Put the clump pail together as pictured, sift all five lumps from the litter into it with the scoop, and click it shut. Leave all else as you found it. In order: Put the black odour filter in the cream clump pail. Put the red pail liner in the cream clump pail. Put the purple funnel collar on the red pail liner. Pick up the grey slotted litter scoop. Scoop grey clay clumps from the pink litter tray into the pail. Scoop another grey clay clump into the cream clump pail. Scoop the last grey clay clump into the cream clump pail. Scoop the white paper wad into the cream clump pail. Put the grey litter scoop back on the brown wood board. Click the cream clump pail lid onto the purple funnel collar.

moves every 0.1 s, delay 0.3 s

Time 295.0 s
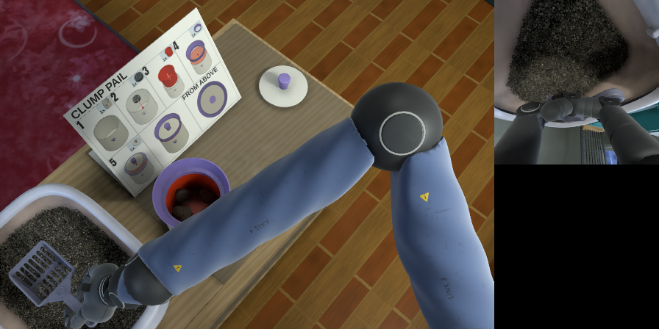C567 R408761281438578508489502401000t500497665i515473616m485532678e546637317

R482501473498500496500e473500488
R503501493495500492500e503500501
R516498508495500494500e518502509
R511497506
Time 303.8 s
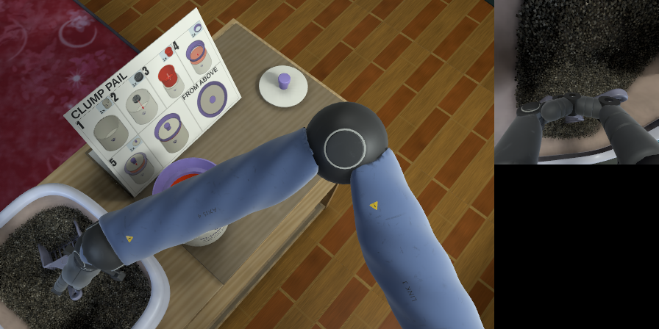C567 R401777300456590504460485409000t500498663i515473617m485532678e535651319

R498510498516500511500i500504506
R498506501516499511500i500505508e492516504
R497501504516499511500i500505507e497522510
R497492499511499508500e499514506
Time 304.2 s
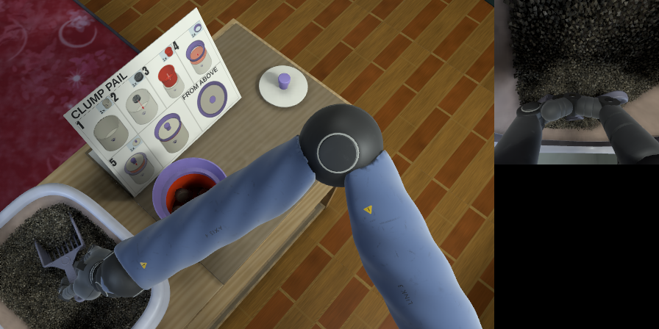C567 R400782300442578524463501407000t500498664i515474619m485533678e532650317

R497482491i500501500
R498475484501499501500
R500474481500498499500
R505475482499496498500e509485498
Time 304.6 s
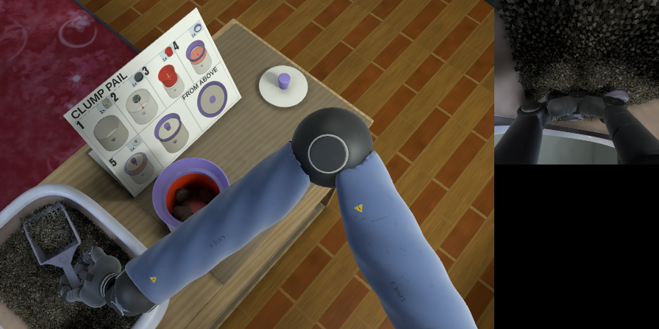C567 R398779300434567534464511407000t500499664i515478624m485533678e531654319

R510477482498493498500e517485502
R516477483498491498500e527487508
R519478483498489498500e531491511
R520478483498488498500e533492512
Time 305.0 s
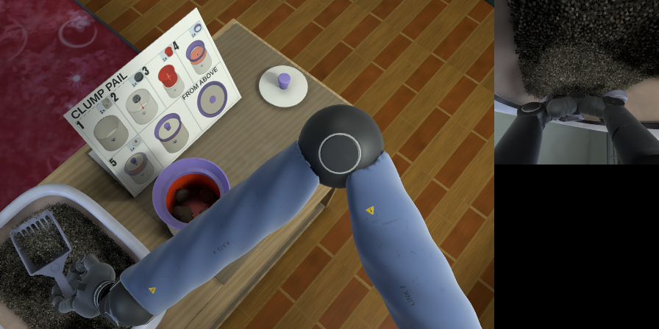C567 R400770294434569530468511406000t500498664i515477622m485533678e533649317

R518480483497488498500e531494511
R511487489498492499500
hold
R500500498
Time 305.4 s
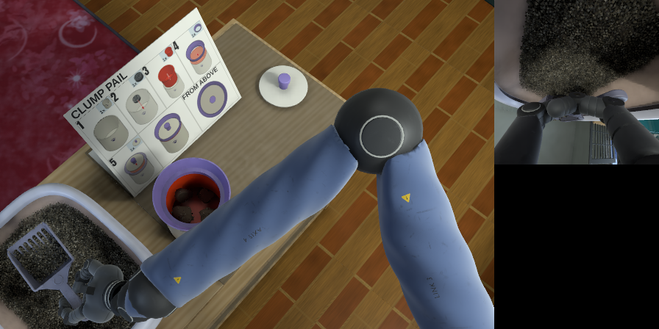C567 R408761286432572516485508401000t500498664i515477622m485533678e548642321

hold
hold
hold
hold
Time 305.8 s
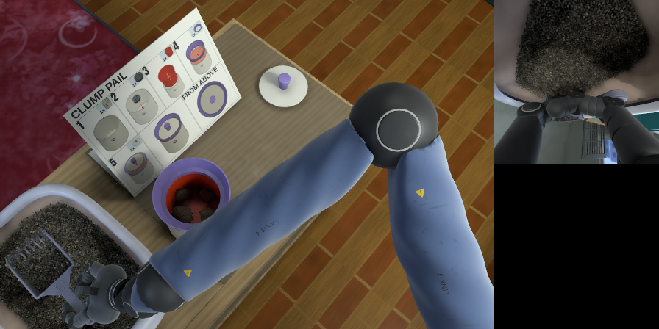C567 R409760285432572513488507401000t500498664i515477622m485533678e550642321

hold
R493499491
R491499488
R506499506e508502505
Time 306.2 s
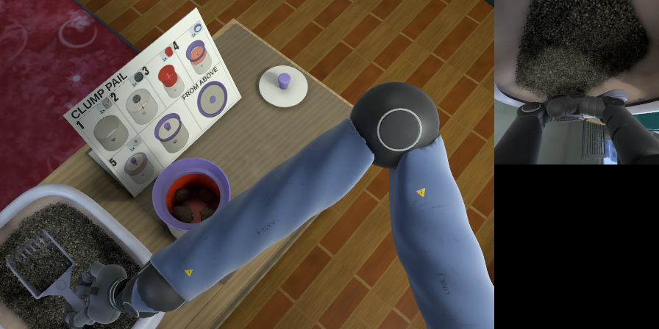C567 R409760285432572513488507401000t500498664i515477622m485533678e550642321

R521498523e529503515
R504497502500500500500e504502503
R480499472499500499500e470500486
R494500488498500496500e492500496
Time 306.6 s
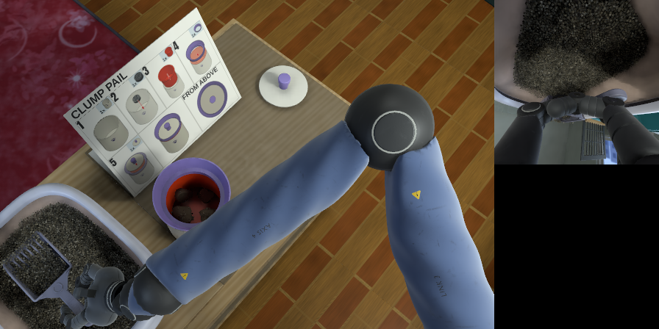C567 R411760287432572513488507401000t500498664i515477622m485533678e553642323

R527499525497500495500e538503518
R520497514495500495500e522503512
R483499469494499495500i500496496e468499486
R482501472495500493500i500494493
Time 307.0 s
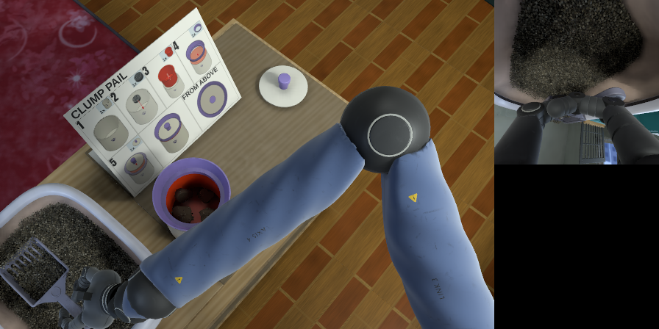C567 R409760285435575512488505401000t500498665i515477622m485533678e547641320

R519501517496500494500i500495493e525503512
R529498528497500497500i500495493e536506518
R494497487498500499500i500498496e486503495
R475499468i500500498e464500485
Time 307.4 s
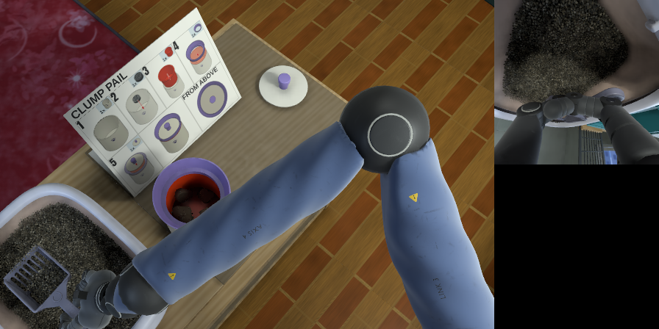C567 R409761281442581506488499401000t500497665i515474618m485532678e546640319

R503500504e507502505
R525498530502500502500e537505519
R501497503504500506500e502504503
R466498467507500508500i500502503
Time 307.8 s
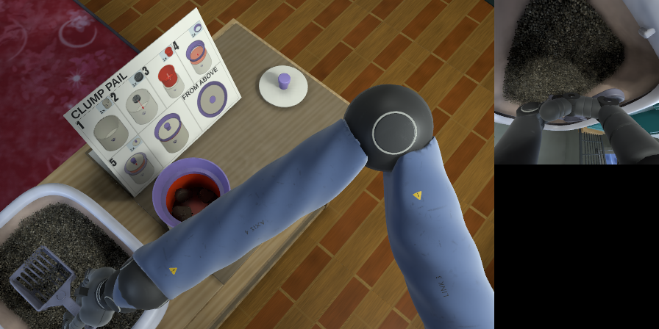C567 R411761283444583504488497401000t500497665i515473617m485532678e550640321

R479499488509500509500i500503504e483503495
R516498532509500510500e535508520
R515496525506500509500e524508515
R479498478504500506500e469504488
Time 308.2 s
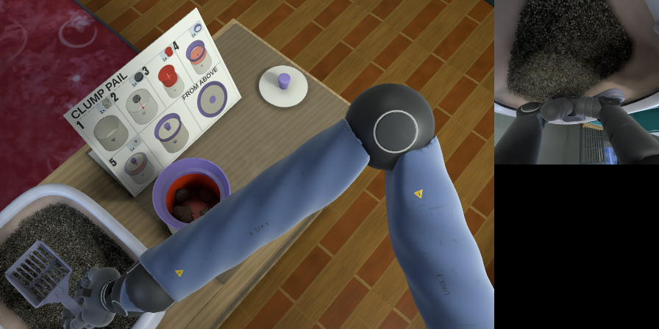C567 R407760280437577509489502401000t500497665i515474618m485532678e547641320

R469500468503500503500
R504500507
R531497533500500500500e543505522
R511498501495500495500e506498502
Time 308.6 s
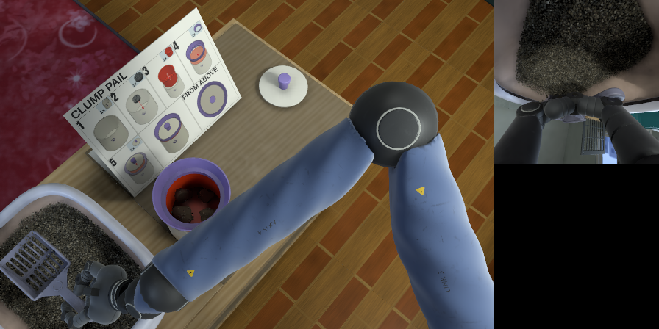C567 R404760282430569515488510401000t500497665i515476620m485532678e544642319

R480500461491500490500e462494480
R493500478489500486500e486496491
R530496524489500485500e537500515
R530491527489500487500e532502515
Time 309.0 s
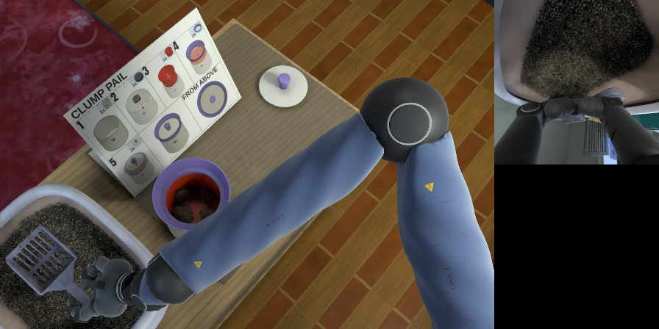C567 R410759285432572512489506401000t500497665i515476620m485532678e553642323

R488490484490499491500e478499490
R471493468495499494500e462497482
R503499504500500497500e507501504
R528501530504501504500e537506520
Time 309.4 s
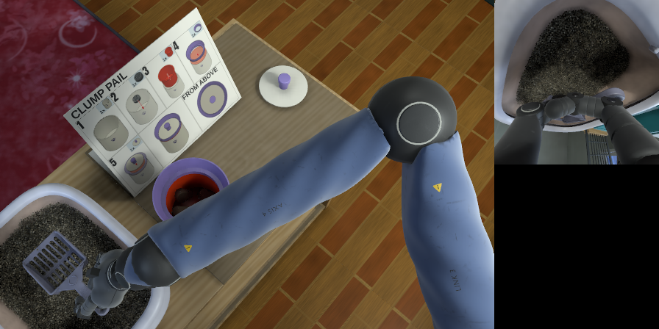C567 R413758285447585498488490401000t500497665i515476620m485532678e551640321

R504504500507500510500e503506505
R472507466511500513500e462505486
R485506490513500513500e489506499
R514500528511500512500e531509519
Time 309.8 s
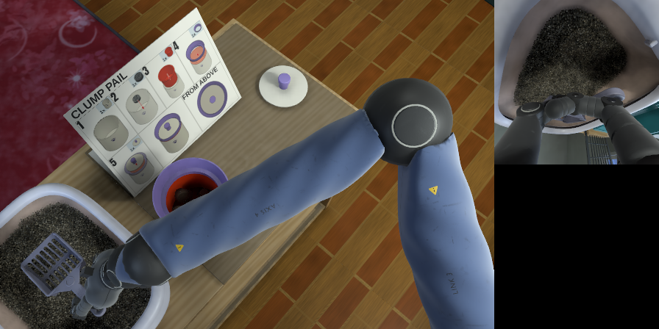C567 R414759286444583501488494401000t500497665i515476620m485532678e553640322

R507496515506500509500e514507510
R484498480501500503500e475502490
R486501476497500496500
R507501497494500492500
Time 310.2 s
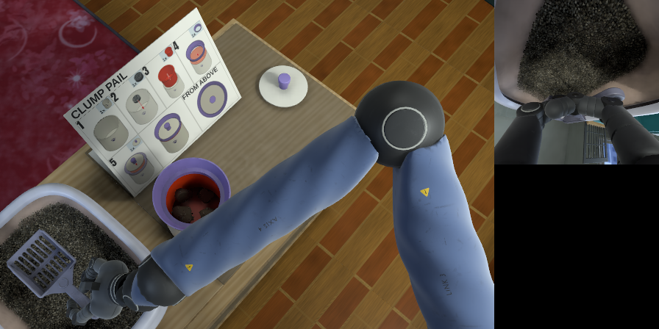C567 R412760289433573513488506401000t500497665i515476620m485532678e553641322

R516499509495500494500
hold
hold
R498499497
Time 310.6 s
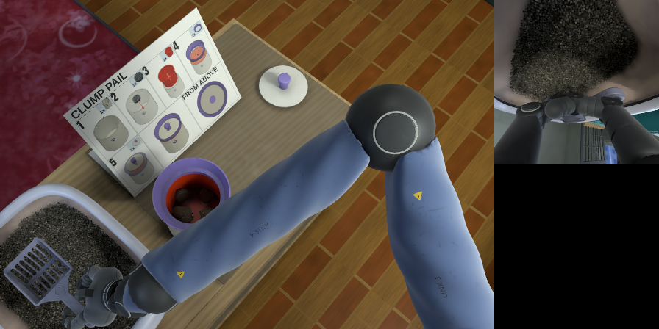C567 R410760283437577509488502401000t500497665i515476620m485532678e549641321

hold
hold
hold
hold
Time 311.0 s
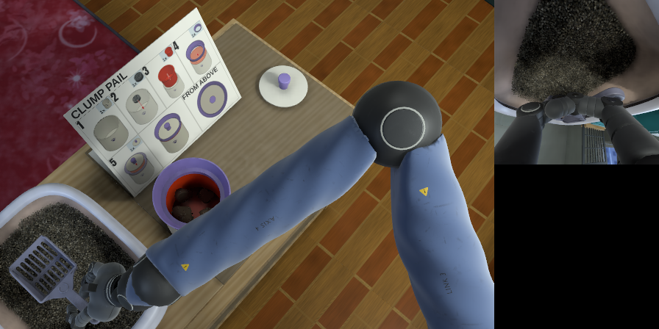C567 R411760284438578508489501401000t500497665i515476620m485532678e551641321

hold
hold
hold
hold
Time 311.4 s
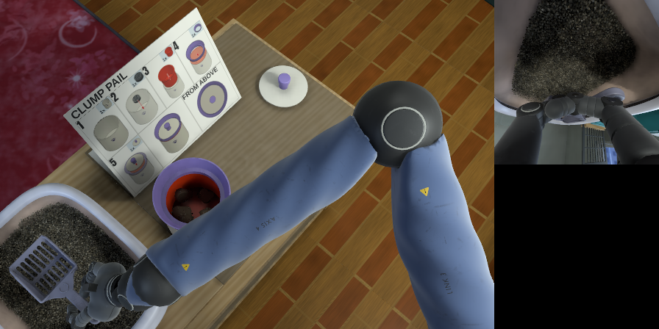C567 R411760284438578508489501401000t500497665i515476620m485532678e551641321

hold
hold
hold
hold
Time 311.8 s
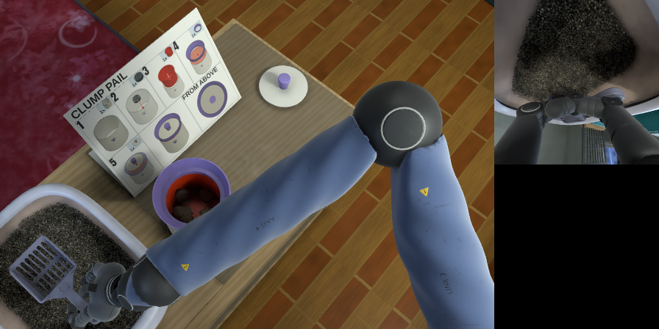C567 R411760284438578508489501401000t500497665i515476620m485532678e551641321

hold
hold
hold
hold
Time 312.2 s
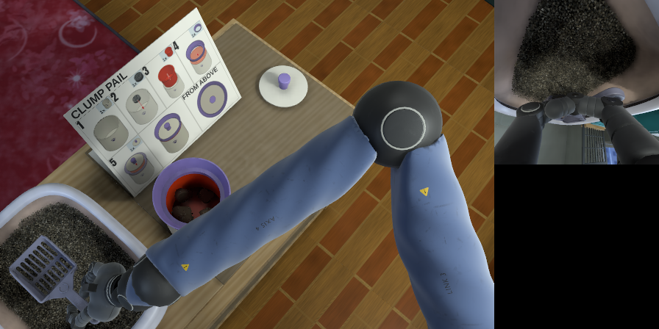C567 R411760284438578508489501401000t500497665i515476620m485532678e551641321

hold
hold
hold
hold
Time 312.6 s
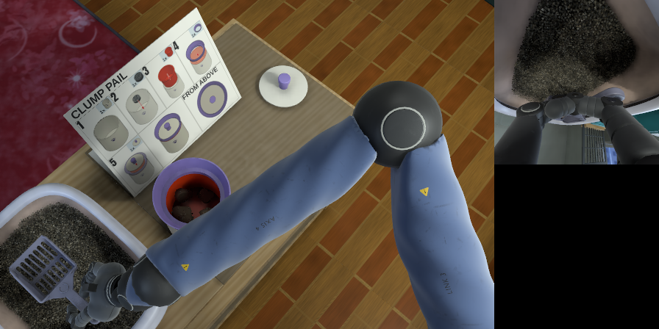C567 R411760284438578508489501401000t500497665i515476620m485532678e551641321

hold
hold
hold
hold
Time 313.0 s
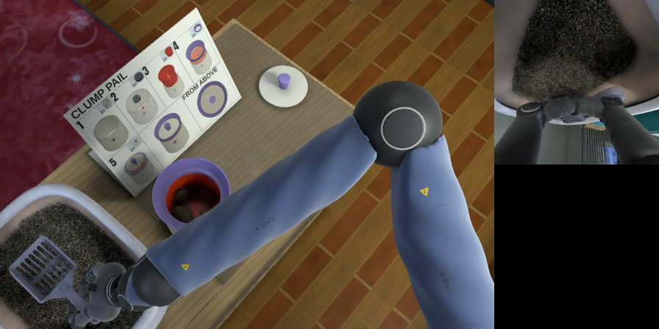C567 R411760284438578508489501401000t500497665i515476620m485532678e551641321

hold
hold
hold
hold
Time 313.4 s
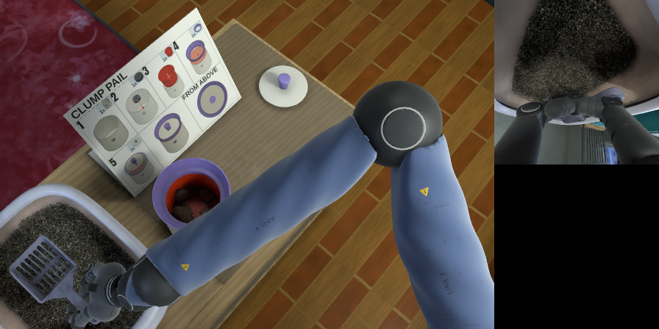C567 R411760284438578508489501401000t500497665i515476620m485532678e551641321

hold
hold
hold
hold
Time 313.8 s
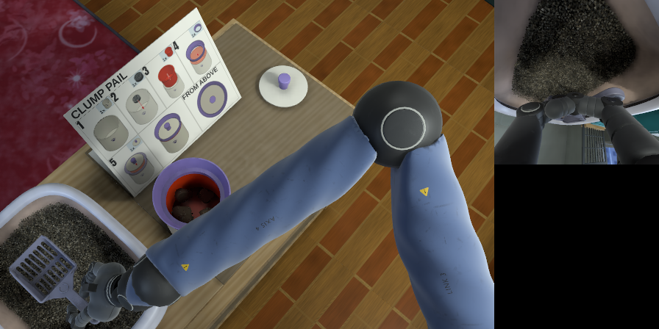C567 R411760284438578508489501401000t500497665i515476620m485532678e551641321

hold
hold
hold
hold
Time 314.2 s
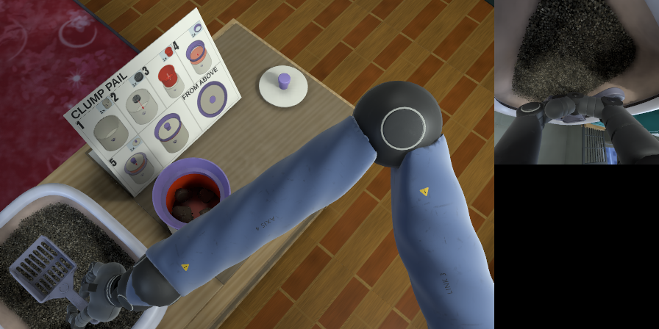C567 R411760284438578508489501401000t500497665i515476620m485532678e551641321

hold
hold
hold
hold
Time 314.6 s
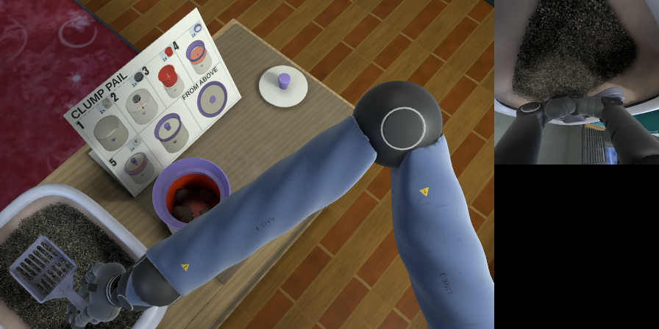C567 R411760284438578508489501401000t500497665i515476620m485532678e551641321

hold
hold
hold
hold
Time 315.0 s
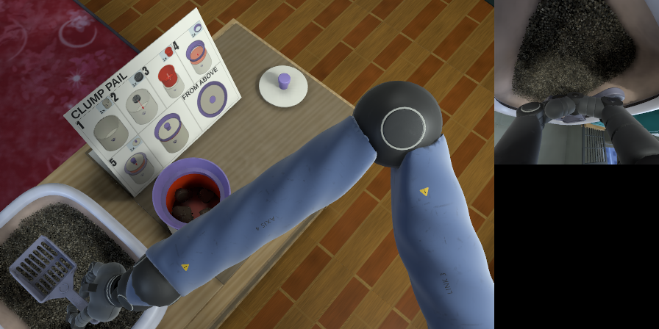C567 R411760284438578508489501401000t500497665i515476620m485532678e551641321

hold
hold
hold
hold
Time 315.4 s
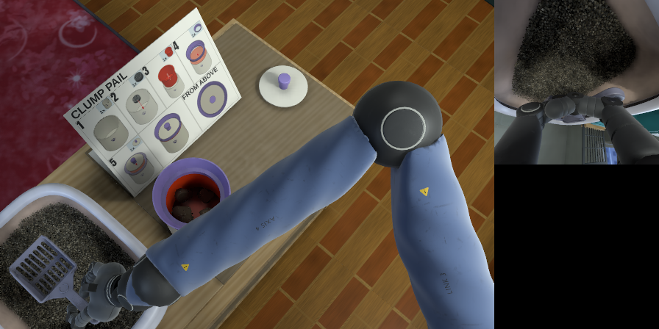C567 R411760284438578508489501401000t500497665i515476620m485532678e551641321

R495491501495500494500
R491484503490500488500
R488480504488500485500e490495492
R488481504487500485500e486496491
